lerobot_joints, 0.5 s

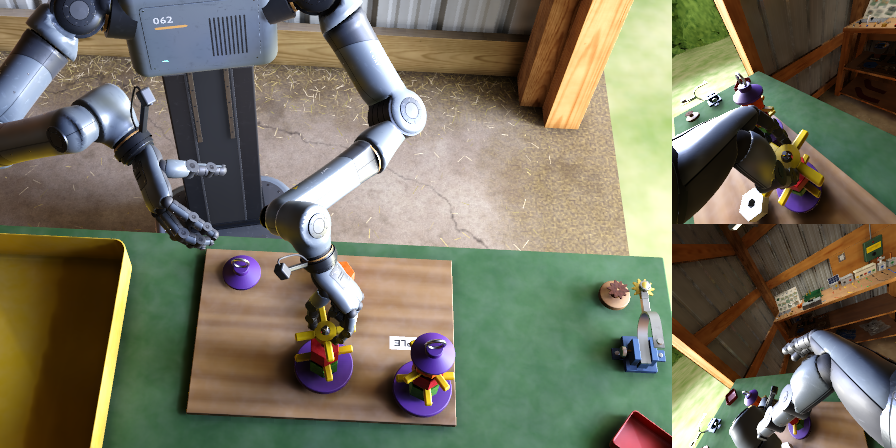R joints 48 53 -14 116 -117 66 -86, 551 -18 493, 20 87 -45, 96 -26 -7, 96, tips 17 -13 122, 29 106 123, 6 107 125, -18 107 121. L joints 41 36 -44 99 19 -92 114, 663 153 194, 26 -28 -92, -55 -83 10, 21, tips 16 -20 124, 25 -69 125, 6 -45 64, -13 -42 57. Torso joints 781. Camera 1337 1 1750, -49 11 -86, 17 99 3
{"right_j1.pos": 47.7, "right_j2.pos": 52.7, "right_j3.pos": -14.2, "right_j4.pos": 116.1, "right_j5.pos": -117.1, "right_j6.pos": 66.0, "right_j7.pos": -85.6, "right_grip.pos": 100, "right_thumb_x.pos": 16.8, "right_thumb_y.pos": -12.7, "right_thumb_z.pos": 121.9, "right_index_x.pos": 29.1, "right_index_y.pos": 106.0, "right_index_z.pos": 123.5, "right_middle_x.pos": 5.6, "right_middle_y.pos": 107.0, "right_middle_z.pos": 124.6, "right_ring_x.pos": -18.0, "right_ring_y.pos": 106.8, "right_ring_z.pos": 121.1, "left_j1.pos": 41.3, "left_j2.pos": 36.1, "left_j3.pos": -43.9, "left_j4.pos": 98.6, "left_j5.pos": 18.6, "left_j6.pos": -92.5, "left_j7.pos": 113.5, "left_grip.pos": 21, "left_thumb_x.pos": 16.3, "left_thumb_y.pos": -19.9, "left_thumb_z.pos": 123.8, "left_index_x.pos": 25.5, "left_index_y.pos": -68.8, "left_index_z.pos": 124.8, "left_middle_x.pos": 5.6, "left_middle_y.pos": -45.0, "left_middle_z.pos": 63.5, "left_ring_x.pos": -13.5, "left_ring_y.pos": -42.0, "left_ring_z.pos": 56.8, "t1.pos": 781.2}

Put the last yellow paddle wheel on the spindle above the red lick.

{"right_j1.pos": 47.6, "right_j2.pos": 52.8, "right_j3.pos": -14.2, "right_j4.pos": 116.2, "right_j5.pos": -117.1, "right_j6.pos": 66.0, "right_j7.pos": -85.6, "right_grip.pos": 100, "right_thumb_x.pos": 16.8, "right_thumb_y.pos": -12.7, "right_thumb_z.pos": 121.9, "right_index_x.pos": 29.1, "right_index_y.pos": 105.9, "right_index_z.pos": 123.5, "right_middle_x.pos": 5.6, "right_middle_y.pos": 107.0, "right_middle_z.pos": 124.6, "right_ring_x.pos": -18.0, "right_ring_y.pos": 106.8, "right_ring_z.pos": 121.1, "left_j1.pos": 38.3, "left_j2.pos": 34.8, "left_j3.pos": -46.1, "left_j4.pos": 95.2, "left_j5.pos": 15.3, "left_j6.pos": -87.4, "left_j7.pos": 114.9, "left_grip.pos": 6, "left_thumb_x.pos": 17.3, "left_thumb_y.pos": -22.9, "left_thumb_z.pos": 123.8, "left_index_x.pos": 25.5, "left_index_y.pos": -65.8, "left_index_z.pos": 124.8, "left_middle_x.pos": 5.6, "left_middle_y.pos": -45.1, "left_middle_z.pos": 63.5, "left_ring_x.pos": -13.5, "left_ring_y.pos": -43.0, "left_ring_z.pos": 56.8, "t1.pos": 781.2}
